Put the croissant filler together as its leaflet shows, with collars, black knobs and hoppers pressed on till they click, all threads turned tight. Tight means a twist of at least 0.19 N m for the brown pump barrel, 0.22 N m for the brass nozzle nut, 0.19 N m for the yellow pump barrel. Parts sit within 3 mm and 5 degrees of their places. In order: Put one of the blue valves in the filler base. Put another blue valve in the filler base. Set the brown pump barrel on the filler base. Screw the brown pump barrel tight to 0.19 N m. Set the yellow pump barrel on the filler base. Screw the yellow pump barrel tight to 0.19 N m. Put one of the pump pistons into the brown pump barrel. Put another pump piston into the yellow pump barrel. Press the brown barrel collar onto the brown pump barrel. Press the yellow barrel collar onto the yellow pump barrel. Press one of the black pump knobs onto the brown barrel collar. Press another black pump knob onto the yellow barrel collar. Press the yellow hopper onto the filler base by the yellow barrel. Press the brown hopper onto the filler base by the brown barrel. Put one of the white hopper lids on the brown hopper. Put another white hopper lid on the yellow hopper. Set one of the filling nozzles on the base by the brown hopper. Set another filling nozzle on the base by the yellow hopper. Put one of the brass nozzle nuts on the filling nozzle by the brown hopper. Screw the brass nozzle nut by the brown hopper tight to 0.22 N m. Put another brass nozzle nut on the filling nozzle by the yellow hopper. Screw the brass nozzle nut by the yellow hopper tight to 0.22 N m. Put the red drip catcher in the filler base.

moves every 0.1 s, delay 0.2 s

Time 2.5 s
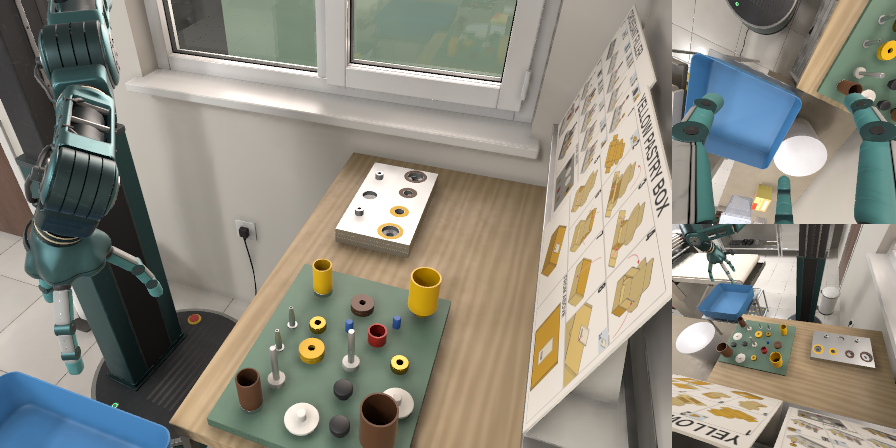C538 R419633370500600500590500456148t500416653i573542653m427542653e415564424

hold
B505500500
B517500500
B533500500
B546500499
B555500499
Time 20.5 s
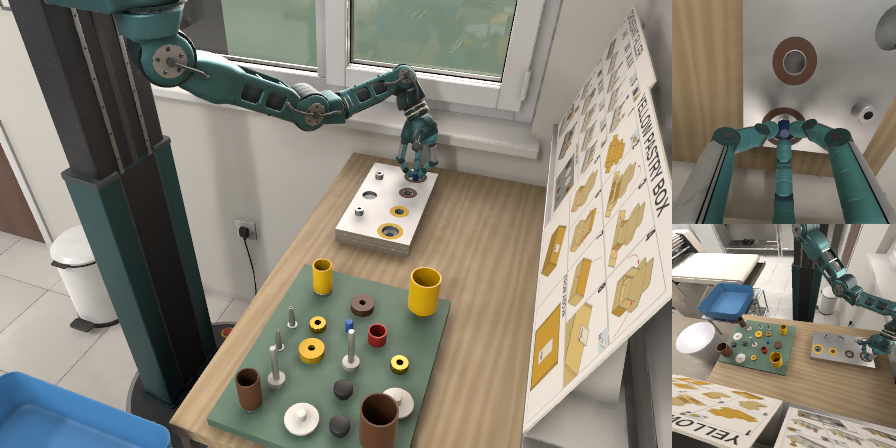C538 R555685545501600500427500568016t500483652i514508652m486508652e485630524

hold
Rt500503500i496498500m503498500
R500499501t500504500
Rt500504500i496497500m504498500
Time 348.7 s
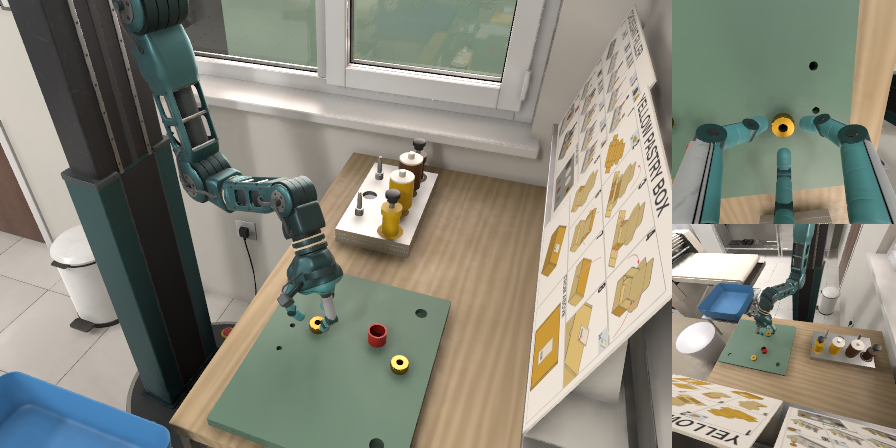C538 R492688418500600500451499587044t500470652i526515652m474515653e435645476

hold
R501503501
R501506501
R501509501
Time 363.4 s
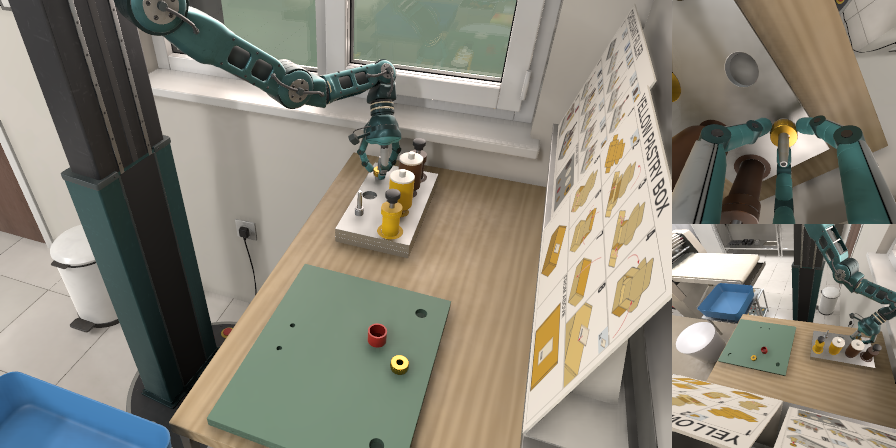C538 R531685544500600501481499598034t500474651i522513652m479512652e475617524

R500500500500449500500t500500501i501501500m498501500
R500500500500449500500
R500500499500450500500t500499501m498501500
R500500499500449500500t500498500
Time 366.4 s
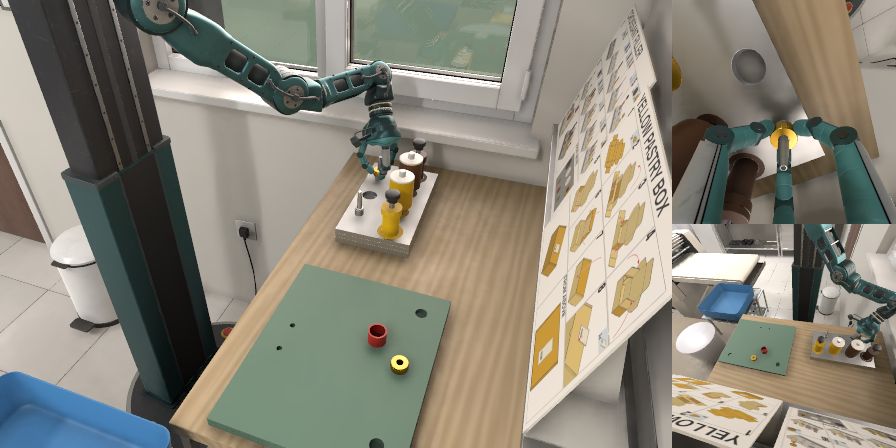C538 R530685544500600500497500600026t500479651i518510651m481511652e476616525

Ri469482478
R500498499
R500498499501500500500
Rt500522488i472484481m529483481
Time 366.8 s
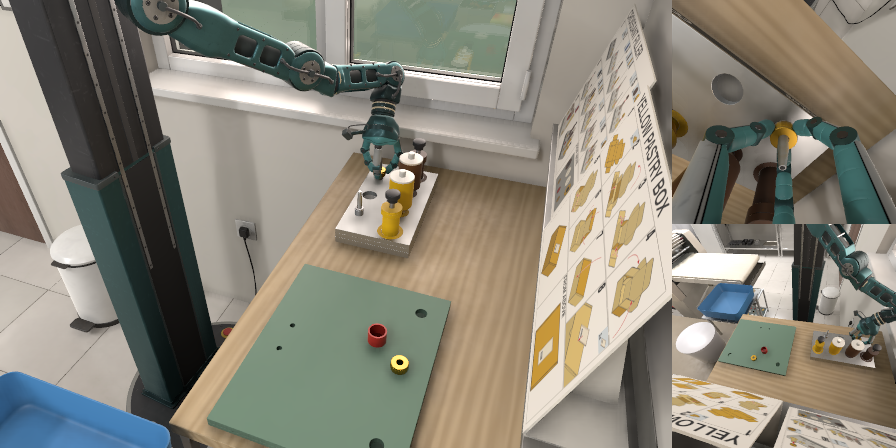C538 R530685544500600499524501597026t500479651i518510651m481511652e482608527

Rt500517492i478487487m523487487
Rt500506498i492495497m508495497
R501499500500496500500t500499500i501500500m499500500
R501499500500480500500t500499500
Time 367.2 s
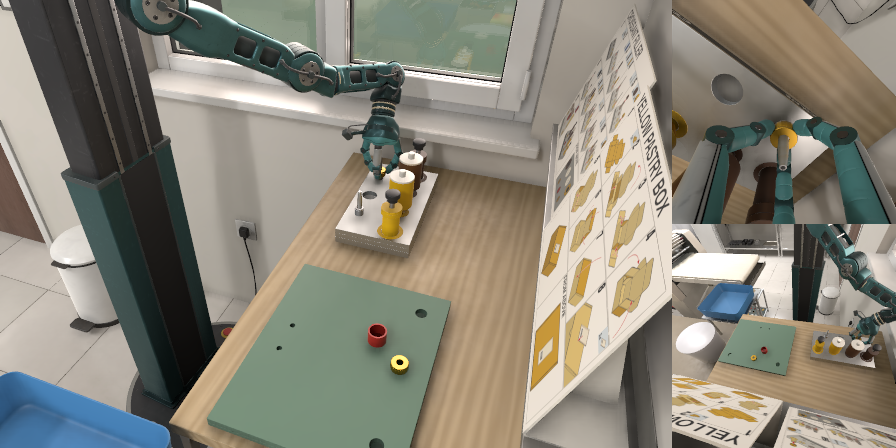C538 R530685544500600500524500597027t500478651i519511652m480511652e482608527

R500500500501462500500t500498499i501500499m499501499
R499501500500452500500t500499499i500500499m498501500
R500500500500450500500t500499499i501500499m498501500
R499500500500450500500t500499500
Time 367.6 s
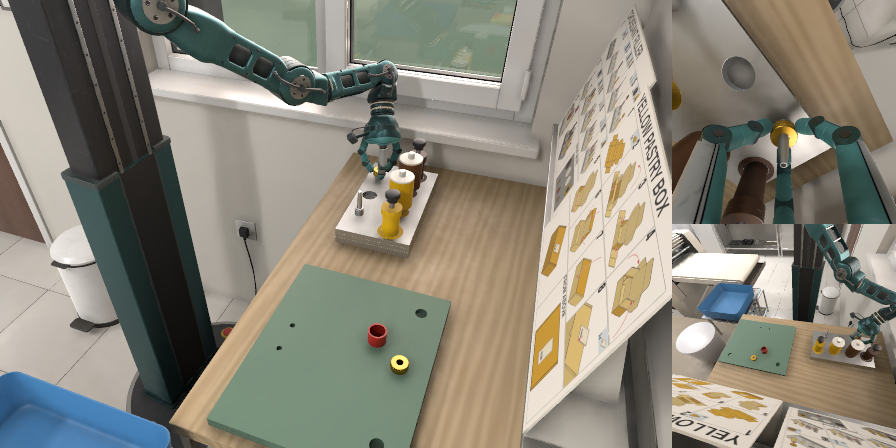C538 R531685544500600500488500599032t500475652i521512652m479512652e477615525

R499500499500449500500
R500500499500449499500t500501500
R500500499500449499500i501501500
R499501499500450500500t500500501
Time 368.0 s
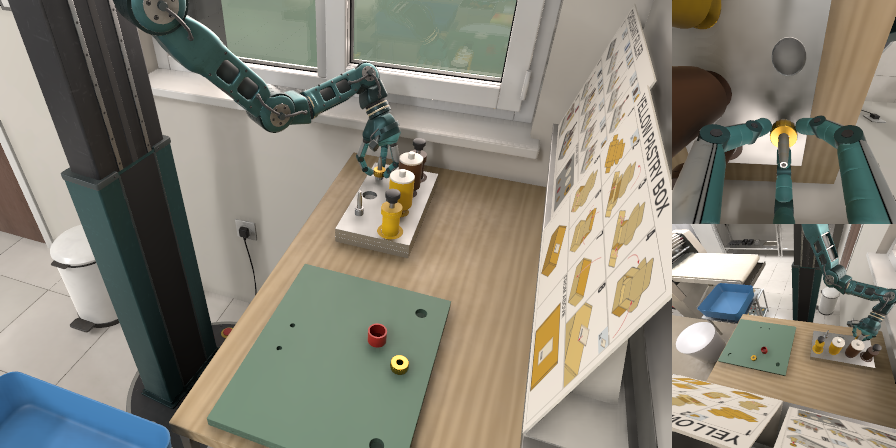C538 R531685544500600500419500559034t500475651i522512651m478513652e463631516

R500500499500452500500m499500500
R500500499500468500500
R500500500500487499500t500499500i501500501
Rt500498500m499501500
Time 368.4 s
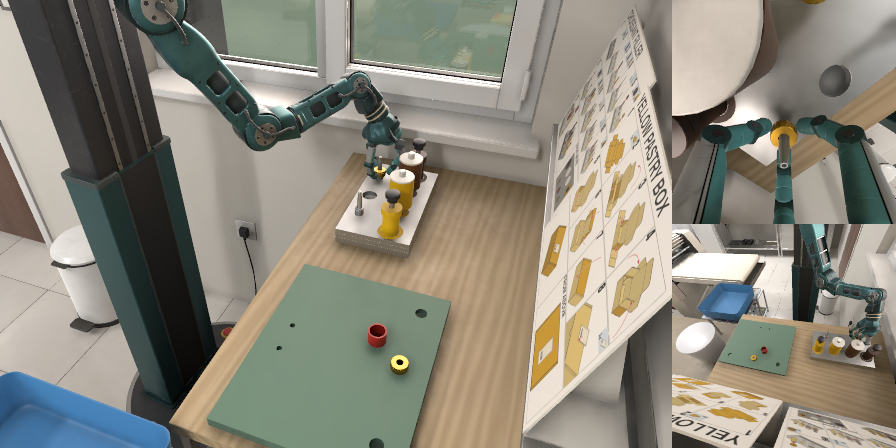C538 R531685544500600500400500503035t500475652i523513651m477513652e458635511

R500500500500500500500
Ri501500500
hold
Rt500501500i498499500m501499500
Rt500504500i496498500m504498500
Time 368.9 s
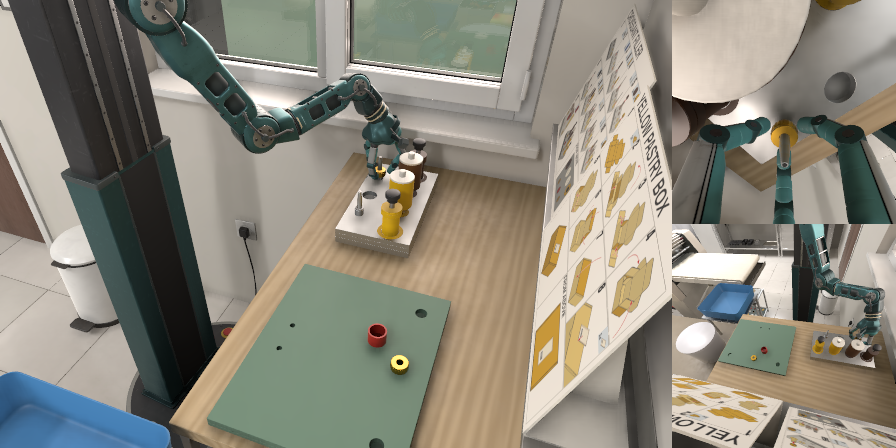C538 R531685544500600500400500498038t500473652i524514652m476514652e457636509

R500501500
R500501500500501501500t500504500i496498500m504498500
R500500500500503500500t500504500i499500500m499500500
R500500500500519500500t500504499i494497498m505497498
R499500500500537500500t500514494i481489490m519489490
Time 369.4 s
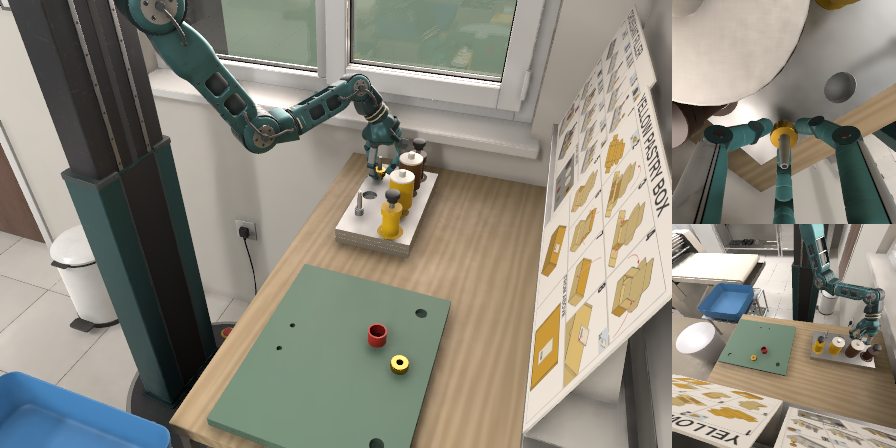C538 R531685544500600500400500498032t500476652i521512653m479512652e457636509

R500500500500548500500t500523488i470483481m530483481
R500500500500551500500t500526485i469482477m532482477
R500499500500551500500i470483478m531482478
R500499501500550500500
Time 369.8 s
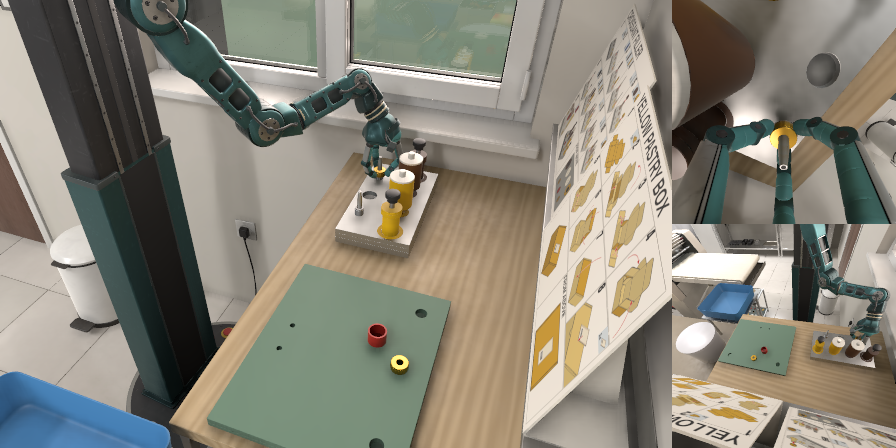C538 R530685544500600500409500541027t500478652i518511652m481511651e460633514

R500499501500550500500i470483479
R501499500500550500500m531482479
R501499500500549500500
R501499500500546500500
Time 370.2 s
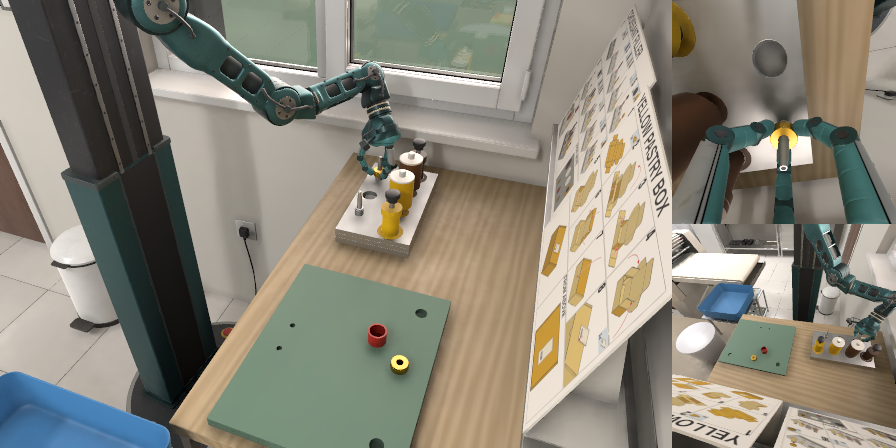C538 R530685544500600500468500595026t500479651i518510651m481511651e472620523

R501499500500533500500
R501498500500516500500
hold
hold
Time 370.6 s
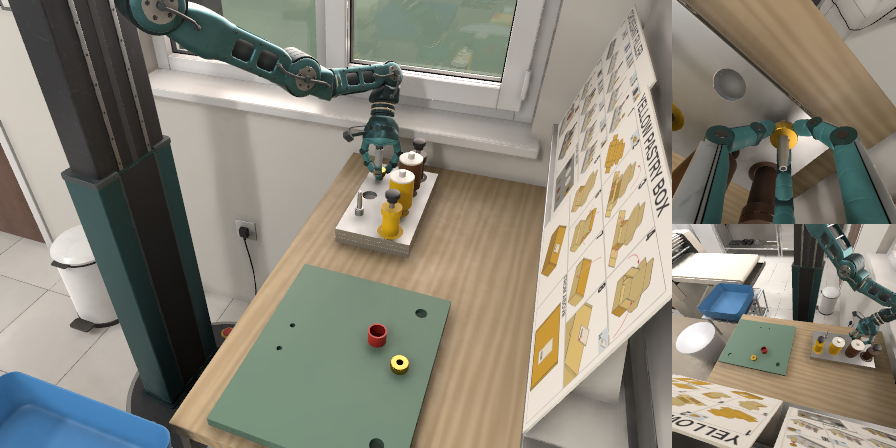C538 R530686544500600500520500598026t500479651i518510651m481511651e481609526

Rt500517492i478487487m523487487
R501499500500497500500t500505498i493496497m507496497
R501499500500481500500t500499500i501500500m499500500
R500499500500464500500t500499500
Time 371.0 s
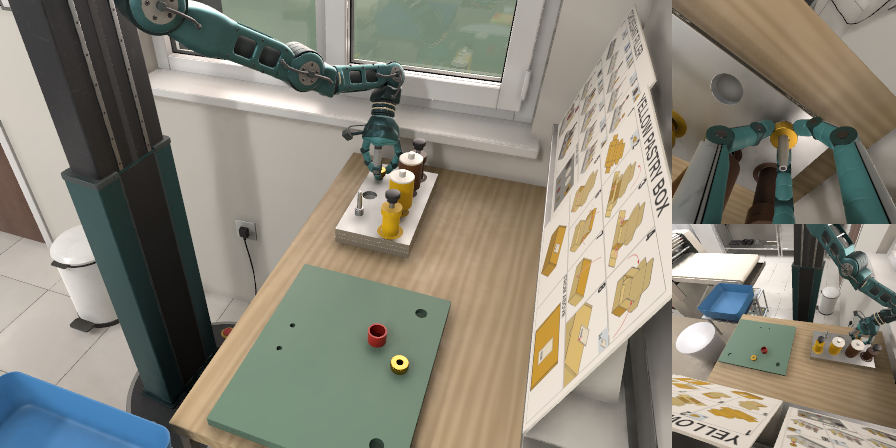C538 R530685544500600500523500597026t500479651i518510651m481511651e482608527

R500500500500454500500t500499500i501500500m498501500
R499500499500450500500t500499499i501500499m498501500
R499501499500450500500t500499499m498501500
R499501499500450500500
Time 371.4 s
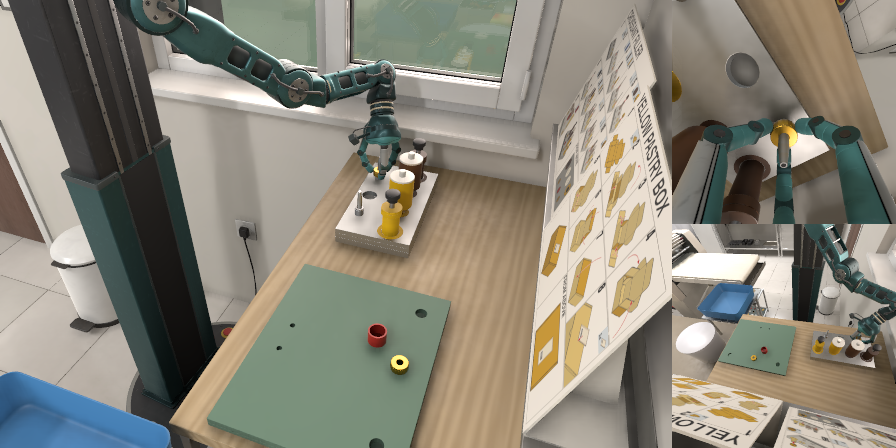C538 R531685544500600500481500598032t500476652i521512652m479512652e474618524

R500500500500449500500
R500500499500449500500
R499500499500449499500
R499501499500451499500m501500500
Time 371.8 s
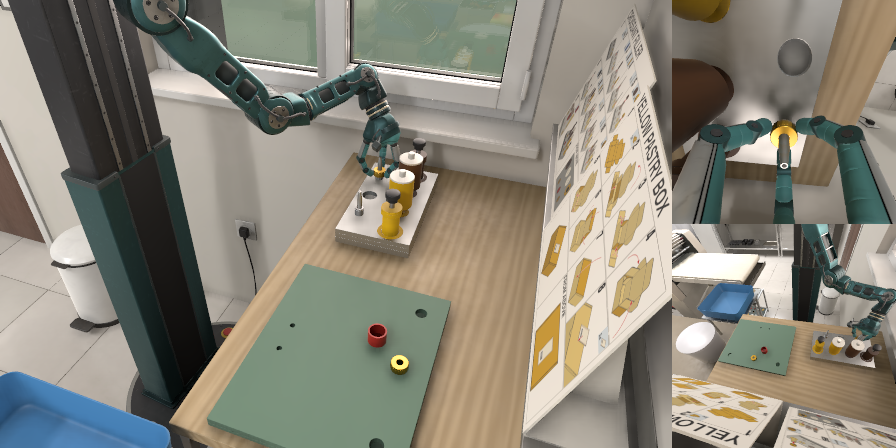C538 R531685544499600500415500553034t500475651i522512651m478513652e461632515

R500500499500466500500
R501500500500485500500
Rt500499501i502501501m499500501
Rt500498501m498501501
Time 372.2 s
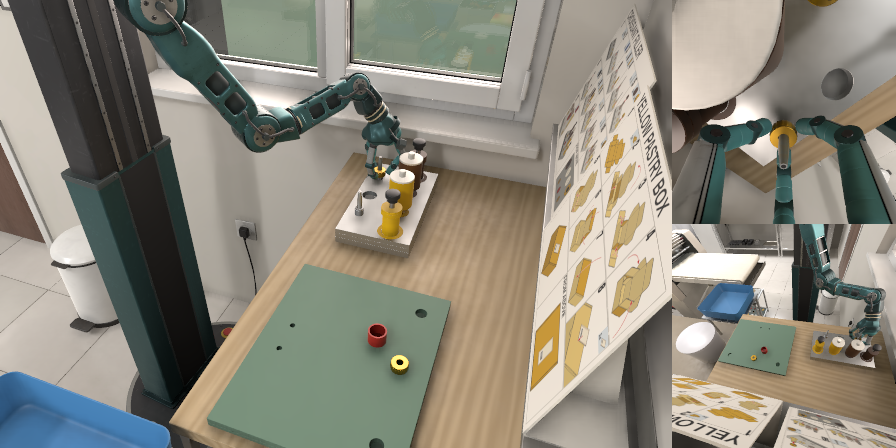C538 R531685544500600500400500498034t500475651i522512651m478513652e457636509

Rt500499501i500500501m500500501
R499500499t500504500i497498500m504498500
R499500499501501500500t500504500i496498500
Rt500504500i496498500m505497500
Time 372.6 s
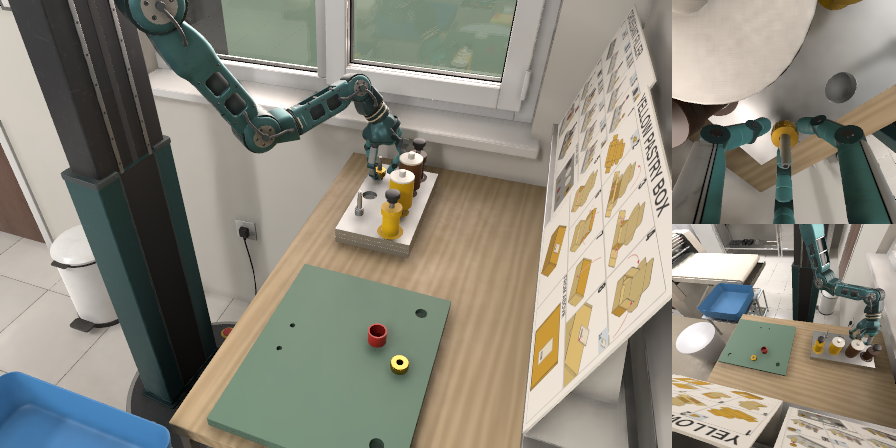C538 R531685544500600500400500497037t500473652i523513652m477513653e457636509

R500500500500502500500t500499500i499499500m501500500
R500500500500517501500t500508497i490494495m511493495
R500501500500536501500t500518492i478487487m524486486
R500500500500548500500t500528485i468482477m533481476
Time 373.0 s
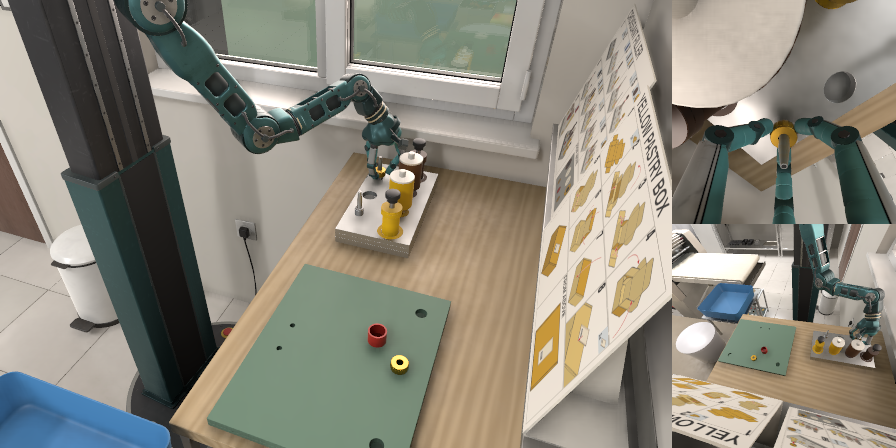C538 R531685544500600500400500499031t500476652i520512653m480512653e457636509

R500500500499550500500i469482478
R501500500499551500500
R500499500499551500500t500525486i470483479
R500499500500551500500
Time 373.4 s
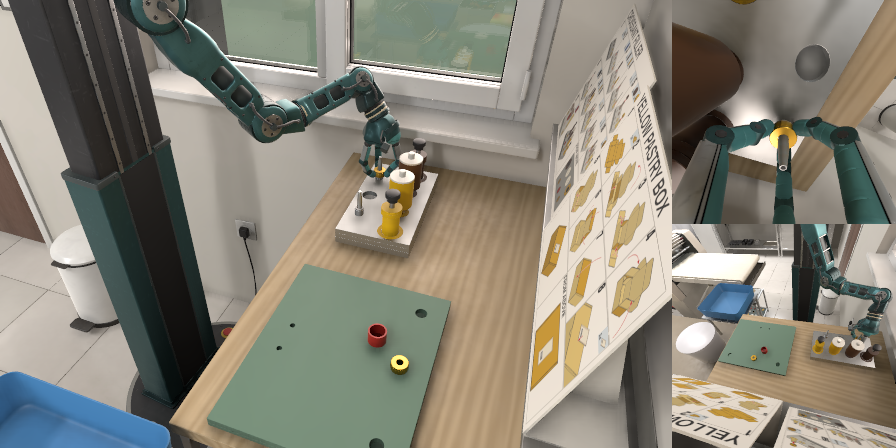C538 R530685544500600500422499563026t500478651i518510651m481511652e464629518

R501499500500550500500t500523488i473484482m529483480
R501499500500548500500t500519491i478487487m524486485
R500499500500546500500t500520490i476486485m526485484
R500499499500535500500t500523488i473484482m529483480
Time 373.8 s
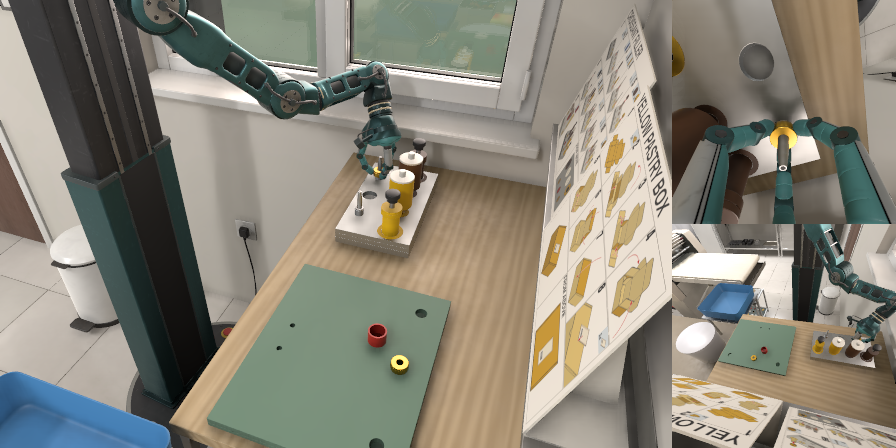C538 R530686544500600500475500597026t500478651i518511651m482511652e472620523

R500499499500518500500t500522489i474485483m527484482
Rt500518491i479487487m523486486
Rt500520490i476486485m526484484
Rt500519491i477486486m524485485
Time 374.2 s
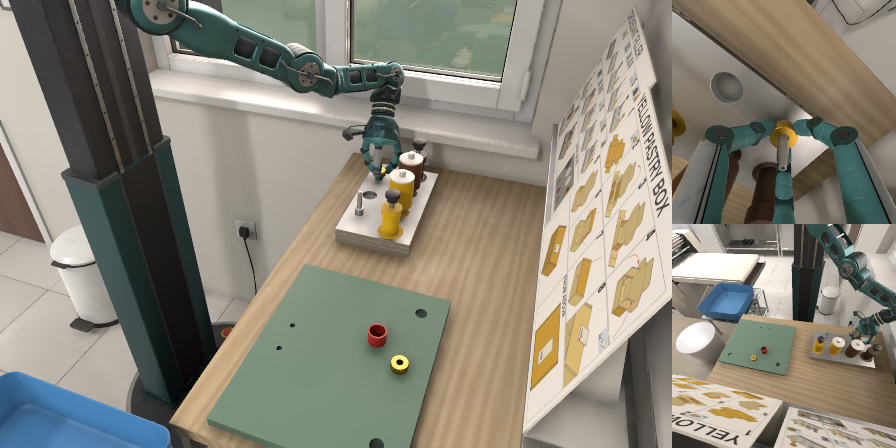C538 R530686544500600500524500597026t500478651i518511651m481511652e481608527

Rt500510496i488493494m513492494
Rt500499500i499500500m501500500
R500499499500490500500i501500500m499500500
R500500499500473500500t500499500i501501500m499501500
R499500500500459500500t500498499i501500499m499501499
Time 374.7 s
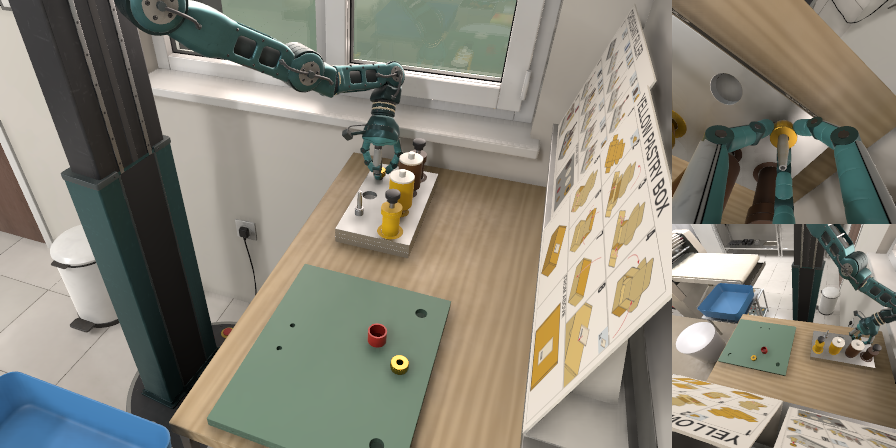C538 R530685544500600500524500597028t500477652i519511652m481511652e482608527

R499500500500453500500i501500499m498501499
R500500500500451500500t500498499
R500501500500449500500t500500501
R499500499500449500500i501501500m498501500
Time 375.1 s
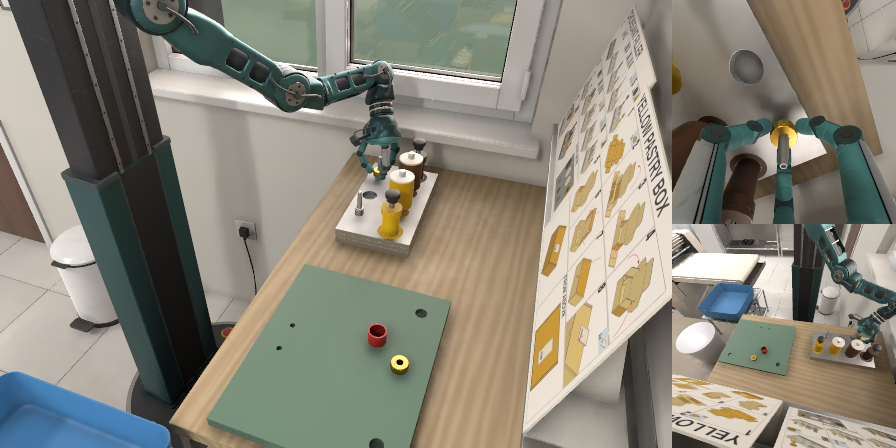C538 R531685544500600500466500594033t500474651i521512651m479512652e470623522

R499500499500449500500
R500500499500449500500t500499500
R500500499500449499500i501501501
R500500499500456499500t500498500m499500501
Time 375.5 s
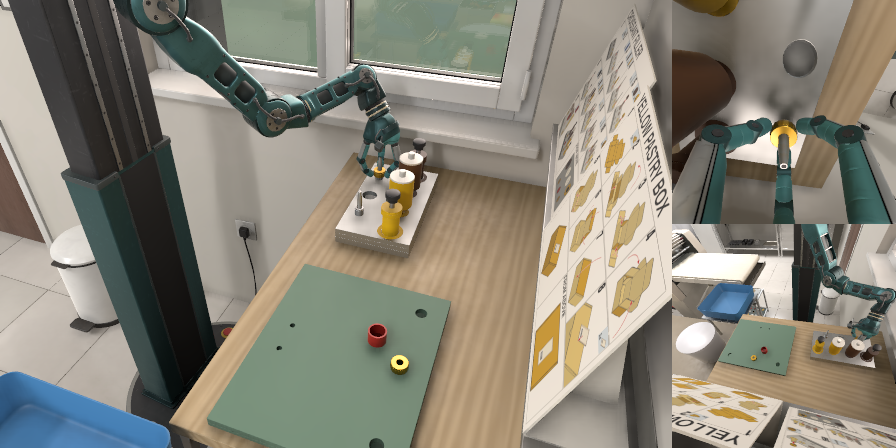C538 R530685544499600500412499547035t500475652i522513651m477513652e460633514

R500500499500474499500i501501501
hold
hold
R500501500i499499500m501499500
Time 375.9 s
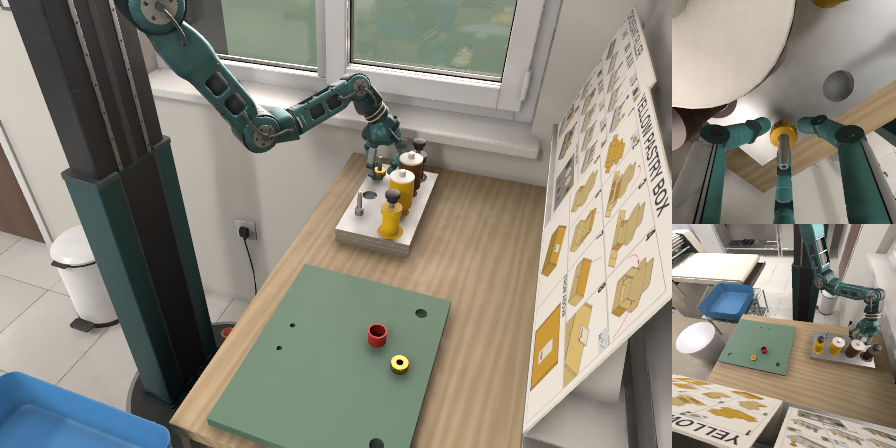C538 R531685544500600500400500499038t500473652i523514652m476514652e457636509

Rt500504500i496497500m505497500
R500500500500501501500
R500500500500504501500t500504500i496497500m505497500
R500500500500521500500t500504501i498499500m501500500
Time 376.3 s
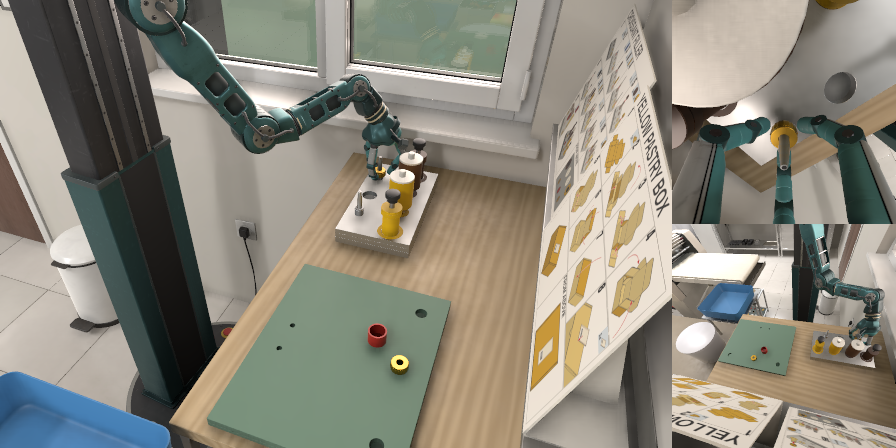C538 R531685544500600500400500498036t500473652i523513652m477513653e457636509

R500500500500539500500t500509496i487493494m513492493
R500500501500549500500t500519490i476486485m526485484
R500500501500550500500t500526484i468481476m534480475
R500499500500550500500t500525486i469482478m533481477
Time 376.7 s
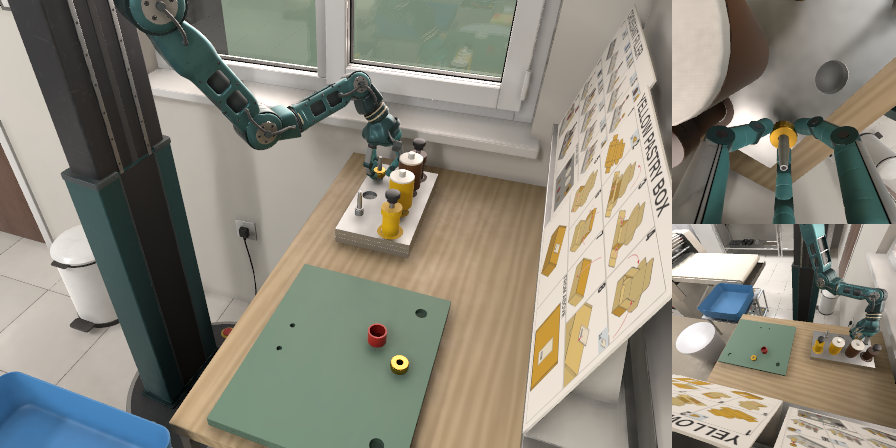C538 R530685544500600500404500526029t500477653i519511653m480512653e459634512

R500499500500551500500
R500498500499551500500
R501498500499550500500t500522489i472484482m529483481
R501499500500547500500t500516492i478488487m523486486
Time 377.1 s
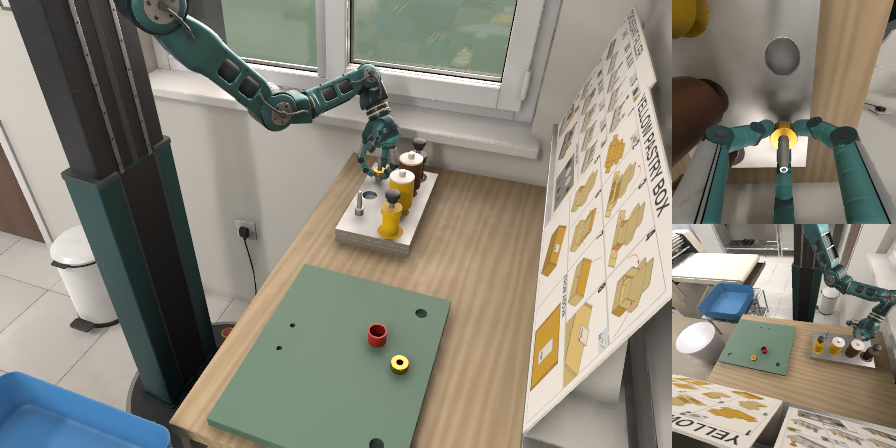C538 R530686544500600501453499588026t500478651i518510651m481511652e470623522

R501498500500544500500
R500498500500532500500t500519490i475486484m526485483
R500498499500516500500t500518491i477487486m524486485
Rt500520490i475486484m526485483
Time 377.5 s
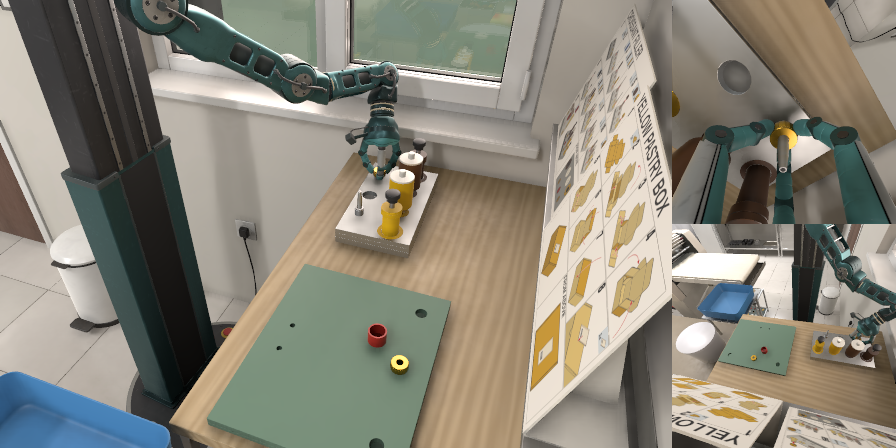C538 R530686544500600500517500599027t500478651i518511652m481511652e481608527

Rt500517492i478487487m523486486
Rt500519491i476486486m525485485
Rt500509496i488493494m513492494
R500498500500499500500t500499500i499500500m501500500
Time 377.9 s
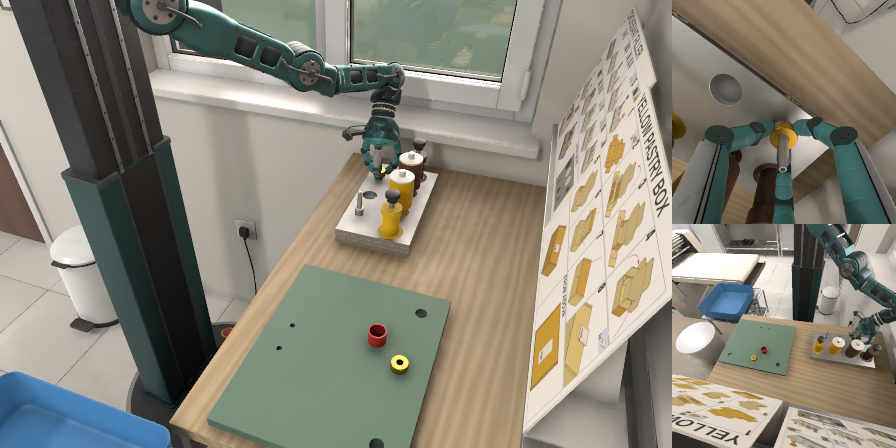C538 R530686544500600500524500597027t500478651i518511652m481511652e482608527

R500499500500488500500i501500500m499500500
R500499500500470500500t500499500i501501500m499501500
R500500500500457500500t500498499i501500499m498501499
R499500500500451500500
R499501499500450500500i500500499
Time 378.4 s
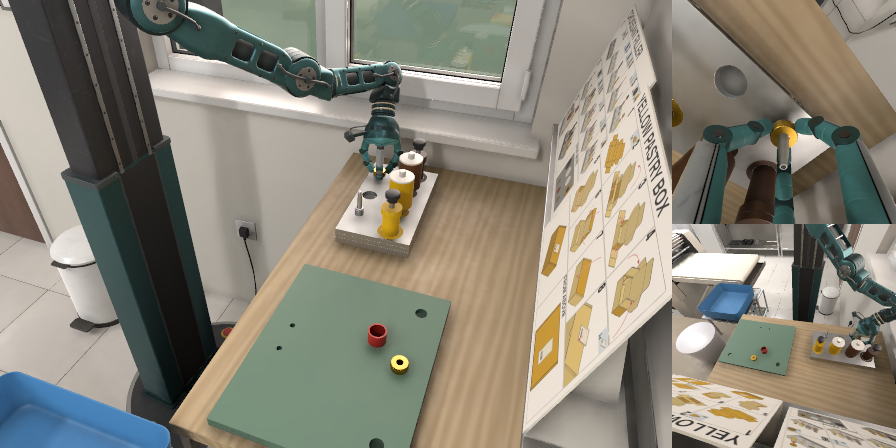C538 R531685544500600500497500600032t500475652i521512653m479512652e475617524

R499501499500449500500t500501500
R500500499500449500500
R500500500500449500500
R500500499500449499500t500499500i501501500m499501500
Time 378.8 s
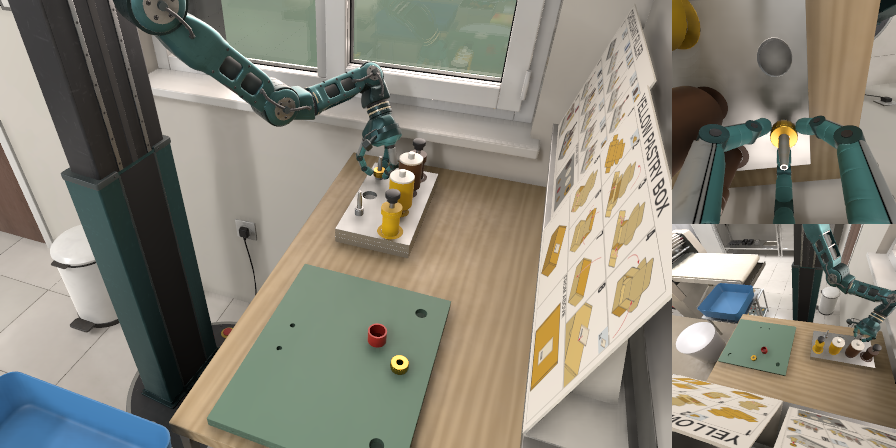C538 R531685544499600500431499573033t500475651i522512652m478513652e464629518

R499500499501450499500
R500500499501459500500
R501500499500478500500t500499501i501501501m499501501
R501500500t500499501
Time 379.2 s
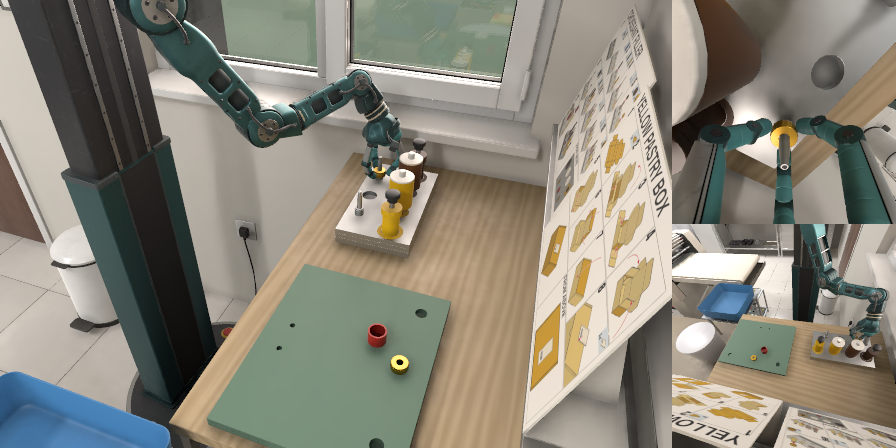C538 R530685544500600500402500518035t500475651i522513652m478513652e458635511

R500500500500499500500t500498501i501501501
hold
R499500500
Rt500504501i495497500m504497500
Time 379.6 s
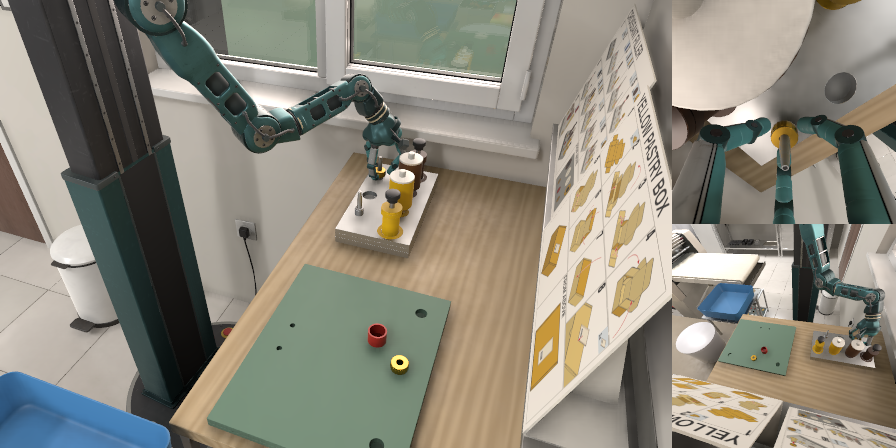C538 R531685544500600500400500497038t500473652i524514653m476514652e457636509

R499500500500501500500
Rt500505500m505497500
Ri499499500m501500500
R500500500500510500500t500510496i487493494m512493494
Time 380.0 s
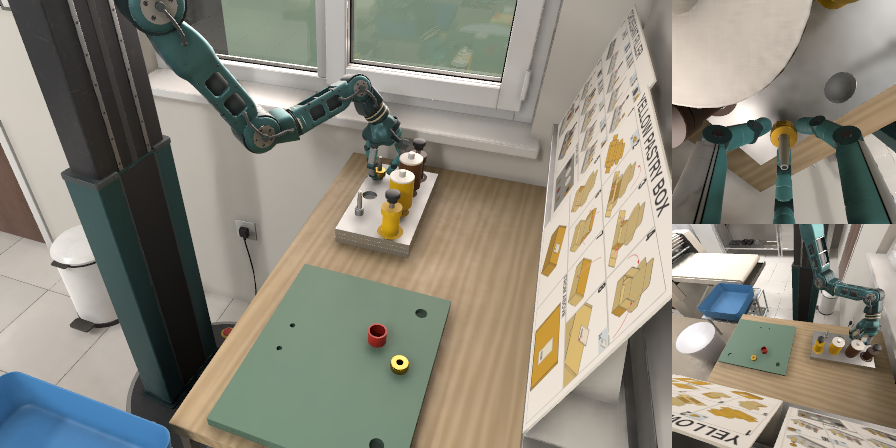C538 R530685544500600500400500498032t500475653i521512653m479512653e457636509

R500500500500529500500t500520490i475486485m524486485
R500500500500544500500t500528484i466480475m534481476
R500500500500550500500i468482477
R500499500500551500500m532482478
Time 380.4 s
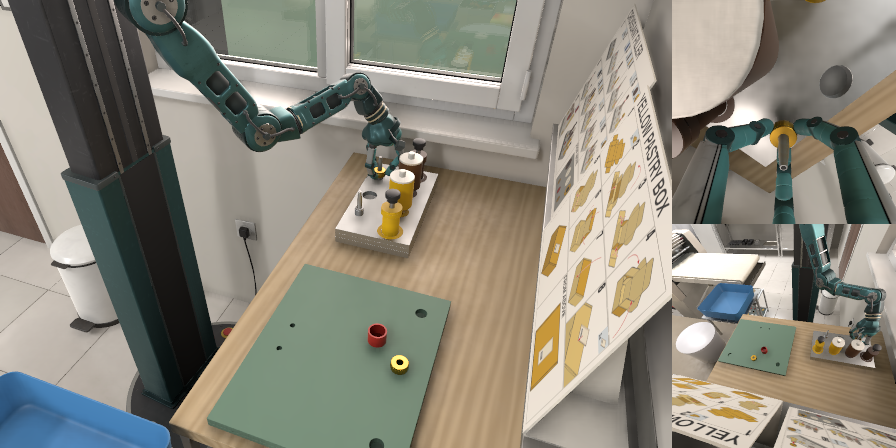C538 R530686544500600500403500524027t500478652i518511652m481511652e459634513

R500499500500551500500t500526486
R500499500499550500500
R500499500499550500500
R500499500500549500500
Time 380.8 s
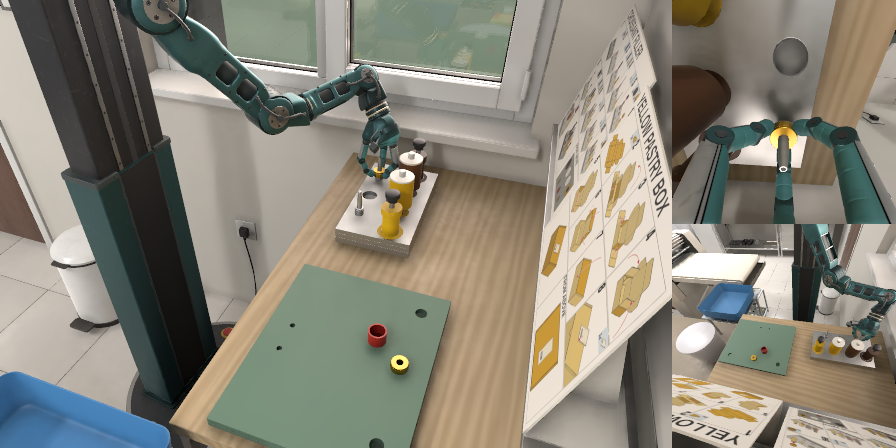C538 R530686544500600501444499583026t500478652i518510652m481511652e468625521

R501499500500546500500
R501499500500541500500
R500499499500526500500
hold
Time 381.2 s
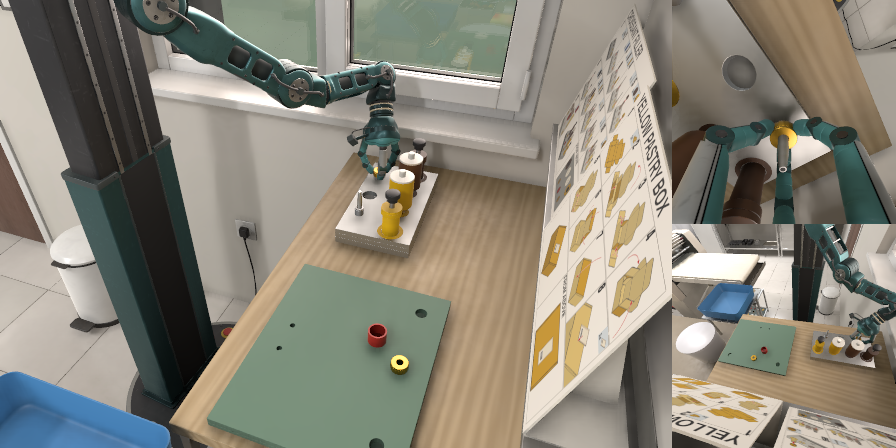C538 R530686544500600500501500600026t500478652i518511652m481511651e477614525

hold
hold
Rt500514494i483490491m517490491
R500499500500496500500t500499500i499500500m501500500
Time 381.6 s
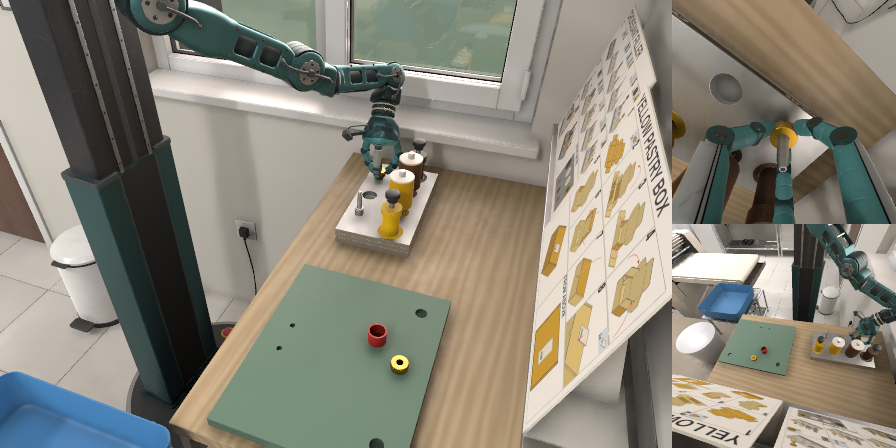C538 R530686544500600500524500597026t500478652i518511652m481511652e482608527

R500499500500481500500i501500500m499500500
R500499500500464500500t500499500i501501500m499501500
R500500500500454500500t500499499i501500499m499501499
R500500500500451500500t500498499i501501499m498501499
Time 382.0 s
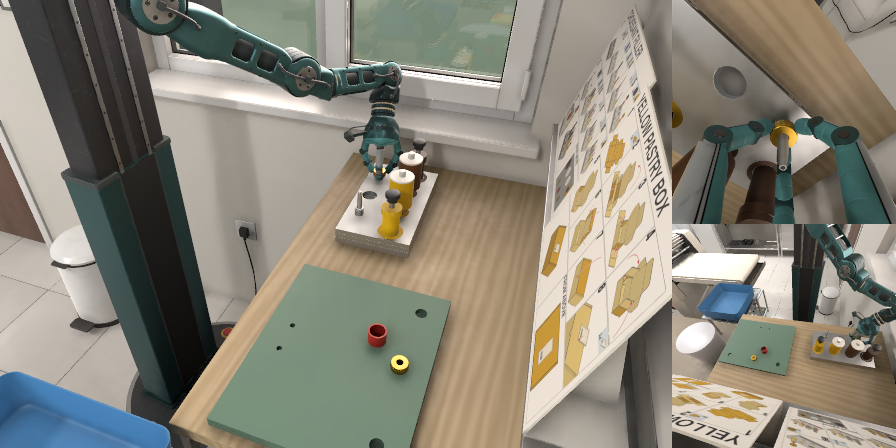C538 R531685544500600500498500600031t500476652i521512653m479512652e477615525

R499500499500450500500
R499500499500449500500t500499500
R499501499500449500500
R500500499500449499500i501501501m499500501
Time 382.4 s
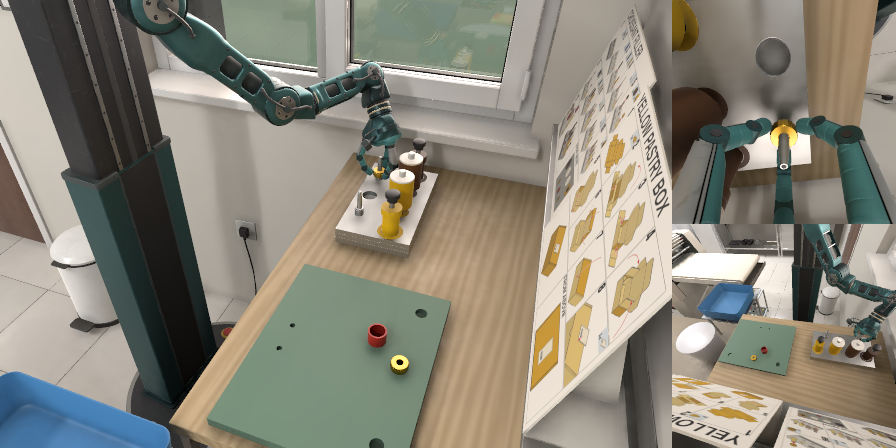C538 R531685544499600500433499574035t500474651i522513652m478513651e465628519

R500500499500450499500t500499501i502501501
R500500500500451500500m499501501
R500500500500466500500
R500500499501485500500t500499500
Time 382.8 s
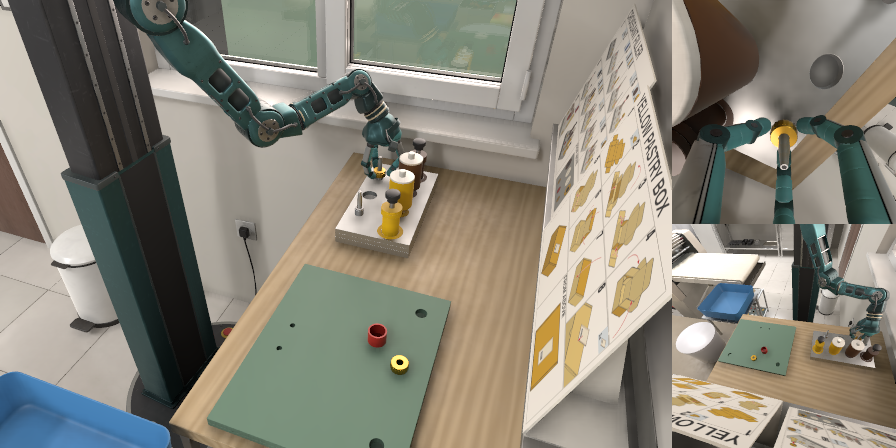C538 R530685544500600500401500511037t500473652i523513652m477513652e458635511

R500500499501497500500
hold
Rt500501500i499499500m501499500
Rt500504500i496498500m504498500
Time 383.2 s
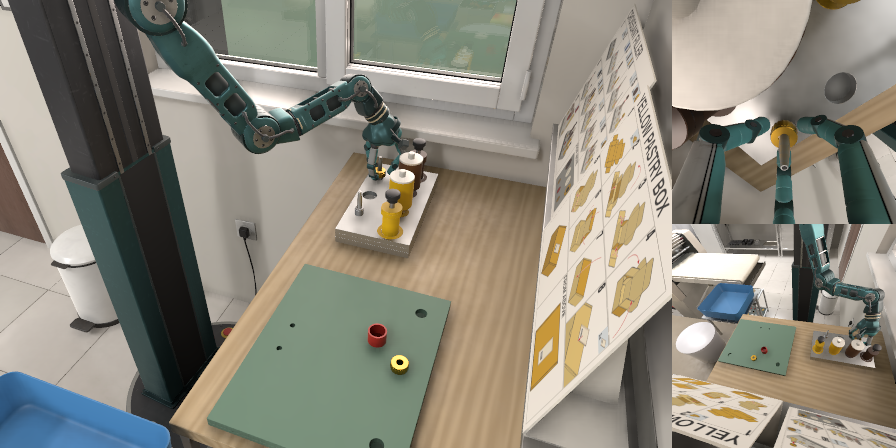C538 R531685544500600501400500498038t500472652i523513652m477514652e457636509

hold
R500501500499501500500t500504500i496497500m504498500
R500501500499502500500t500504500i499500500m499500500
R500500500500517500500t500502499i496498498m504498498
R499500500500536500500t500512494i483490491m517490491
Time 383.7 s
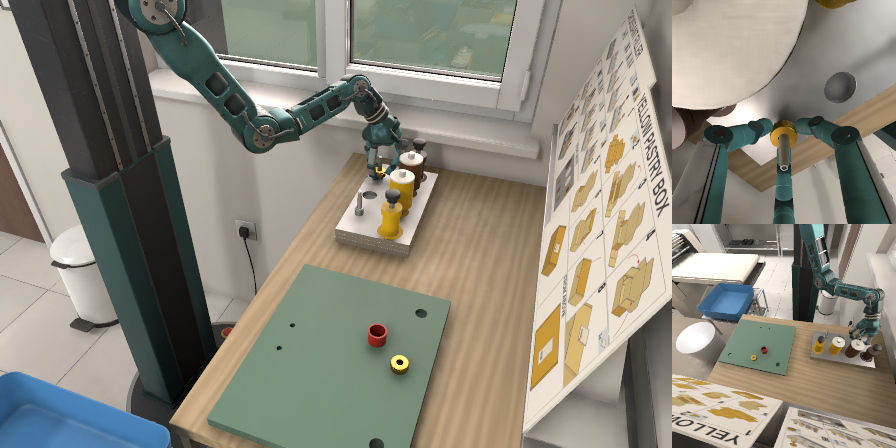C538 R531686544500600500400500499031t500476652i521512653m479512653e457636509

R500500501500547500500t500521489i473484483m528484483
R500500501500550500500t500527485i468482477m533481477
R500499500500551500500t500526486i469482478m531482478
R501499500500551500500
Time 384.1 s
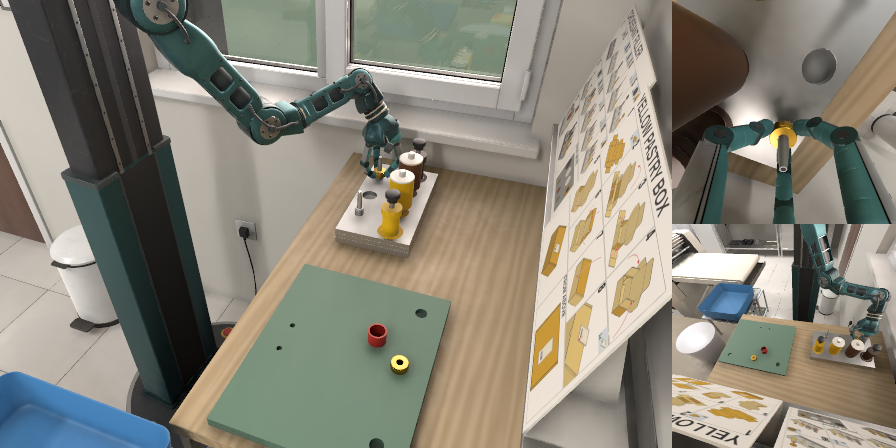C538 R530686544500600500417500556026t500478651i518510651m481511651e462632516

R501499500500551500500
R501499500500551500500
R501499500500548500500
R501499500500544500500t500523489i472484482m528483482
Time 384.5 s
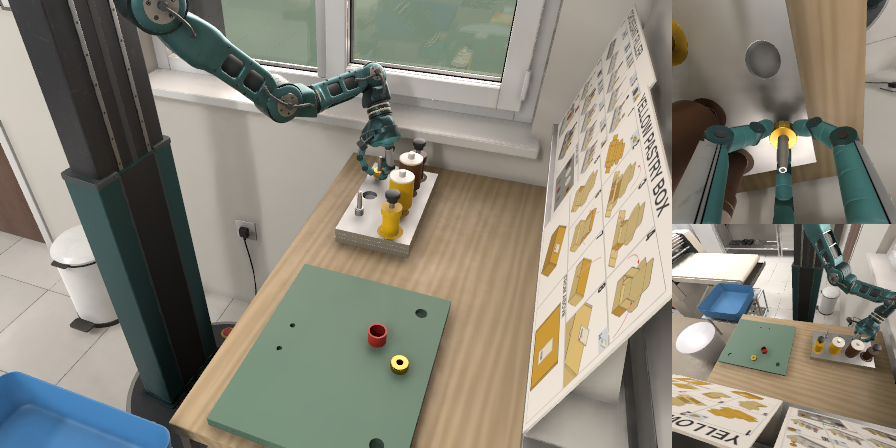C538 R530686544500600501476499597026t500478651i518510651m481511651e472620523

R501499500500535500500t500525487i470482479m531482479
R500499499500519500500t500525486
hold
hold
